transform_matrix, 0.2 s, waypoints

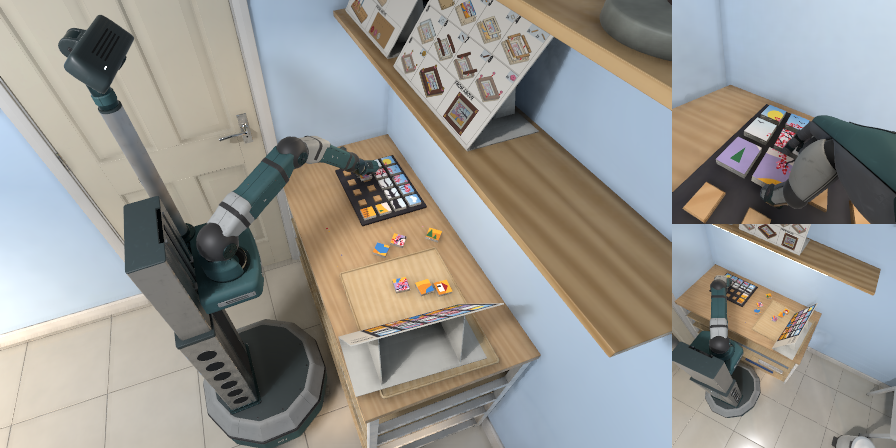R 686 403 48, -3 45 -89, 100 -4 -6, 30, tips 15 14 124, 15 75 125, 6 44 67. Base. Camera 178 -784 1227, 19 62 -76, 93 -35 -6
matrix: 0.059 0.998 -0.033 0.686 0.894 -0.038 0.446 0.403 0.443 -0.056 -0.895 0.048; gripper: 0.030; thumb: 0.015 0.014 0.124; index: 0.015 0.075 0.125; middle: 0.006 0.044 0.067
base: 0.000 0.000 0.000

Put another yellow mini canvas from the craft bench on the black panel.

matrix: 0.056 0.998 -0.027 0.690 0.893 -0.038 0.449 0.401 0.447 -0.049 -0.893 0.045; gripper: 0.015; thumb: 0.015 0.021 0.124; index: 0.016 0.070 0.125
